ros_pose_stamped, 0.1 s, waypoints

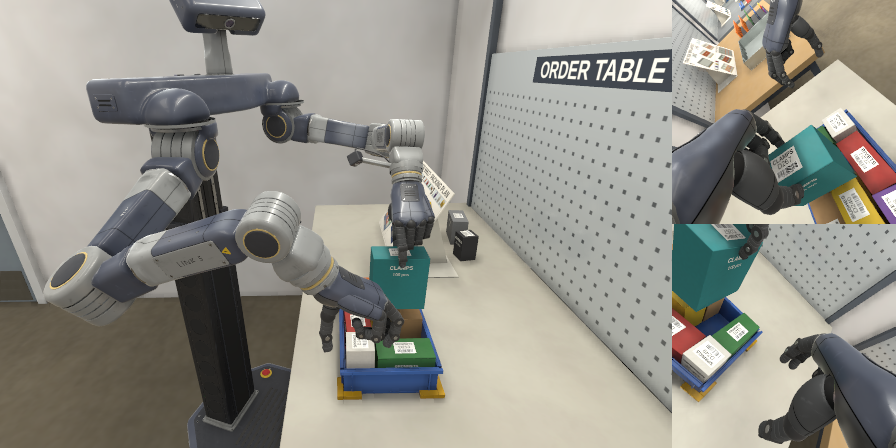R 481 -363 1040, 0 0 -100, 87 50 0, 76, tips 15 1 125, 24 92 126, 6 92 126, -10 40 66, -22 39 59. L 505 -149 1084, -2 1 -100, -34 94 1, 31, tips 15 -16 124, 14 -78 125, 6 -45 63, -10 -43 56, -22 -42 51. Base. Camera 602 -780 1421, -31 86 -40, 94 33 -2
right_pose: {position: {x: 0.4811, y: -0.3631, z: 1.0399}, orientation: {x: -0.501, y: -0.865, z: 0.000, w: 0.000}}
right_gripper: {position: 0.0758}
right_thumb: {thumb_x: 0.0150, thumb_y: 0.0012, thumb_z: 0.1247}
right_index: {index_x: 0.0235, index_y: 0.0920, index_z: 0.1256}
right_middle: {middle_x: 0.0062, middle_y: 0.0920, middle_z: 0.1258}
right_ring: {ring_x: -0.0099, ring_y: 0.0404, ring_z: 0.0660}
right_little: {little_x: -0.0216, little_y: 0.0387, little_z: 0.0594}
left_pose: {position: {x: 0.5049, y: -0.1490, z: 1.0841}, orientation: {x: 0.172, y: -0.985, z: -0.005, w: 0.008}}
left_gripper: {position: 0.0305}
left_thumb: {thumb_x: 0.0149, thumb_y: -0.0158, thumb_z: 0.1243}
left_index: {index_x: 0.0145, index_y: -0.0778, index_z: 0.1254}
left_middle: {middle_x: 0.0064, middle_y: -0.0448, middle_z: 0.0627}
left_ring: {ring_x: -0.0102, ring_y: -0.0426, ring_z: 0.0561}
left_little: {little_x: -0.0218, little_y: -0.0419, little_z: 0.0511}
base: {forward: 0.0000, left: 0.0000, turn_left: 0.000}

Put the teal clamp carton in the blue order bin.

right_pose: {position: {x: 0.4809, y: -0.3620, z: 1.0406}, orientation: {x: -0.501, y: -0.865, z: 0.001, w: 0.000}}
right_gripper: {position: 0.0754}
right_thumb: {thumb_x: 0.0152, thumb_y: 0.0011, thumb_z: 0.1245}
right_index: {index_x: 0.0245, index_y: 0.0922, index_z: 0.1254}
right_middle: {middle_x: 0.0061, middle_y: 0.0922, middle_z: 0.1258}
right_ring: {ring_x: -0.0099, ring_y: 0.0404, ring_z: 0.0661}
right_little: {little_x: -0.0214, little_y: 0.0387, little_z: 0.0594}
left_pose: {position: {x: 0.5182, y: -0.1717, z: 1.0773}, orientation: {x: 0.166, y: -0.986, z: -0.001, w: 0.003}}
left_gripper: {position: 0.0155}
left_thumb: {thumb_x: 0.0159, thumb_y: -0.0386, thumb_z: 0.1194}
left_index: {index_x: 0.0170, index_y: -0.0553, index_z: 0.1206}
left_middle: {middle_x: 0.0064, middle_y: -0.0448, middle_z: 0.0626}
left_ring: {ring_x: -0.0096, ring_y: -0.0414, ring_z: 0.0565}
left_little: {little_x: -0.0214, little_y: -0.0419, little_z: 0.0510}
base: {forward: -0.0002, left: 0.0003, turn_left: 0.000}
